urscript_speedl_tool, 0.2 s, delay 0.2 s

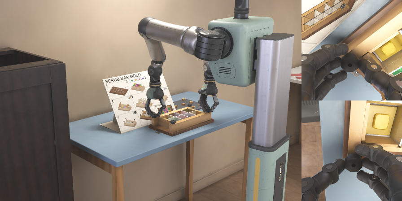R 318 716 2259, 1 100 2, -78 -1 63, 22, tips 0 -18 145, 23 14 145, 0 22 147, -23 14 145. L 20 717 2179, 0 100 -1, 100 0 -4, 22, tips 0 18 145, 23 -14 145, 0 -22 147, -23 -13 145. Base. Camera 1638, 0 28 96, 100 1 0

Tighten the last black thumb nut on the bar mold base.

speedl(in_tool([-0.006, 0.002, -0.001, -0.02, 0.01, -1.38]), a=5) # right
rq_move(201) # right
set_thumb([0.000, -0.011, 0.002]) # right
set_index([0.000, 0.010, 0.000]) # right
set_middle([0.000, 0.011, 0.000]) # right
set_ring([0.000, 0.012, -0.001]) # right
speedl(in_tool([0.001, 0.001, -0.002, -0.01, 0.00, -1.30]), a=5) # left
rq_move(202) # left
set_thumb([0.000, 0.010, 0.001]) # left
set_index([0.000, -0.011, 0.000]) # left
set_middle([0.000, -0.010, 0.001]) # left
set_ring([0.000, -0.007, 0.000]) # left
set_base([0.000, 0.000, 0.00])
